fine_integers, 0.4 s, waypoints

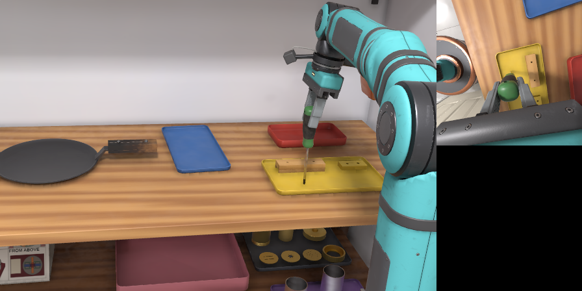R 640 78 178, -3 15 -99, 97 24 0, 32. Camera -545 247 636, 91 3 -42, 6 -100 6
64032,7840,17762,-18633,-23777,-1456,3186

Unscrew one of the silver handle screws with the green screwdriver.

64015,7936,15173,-19569,-24972,447,2605
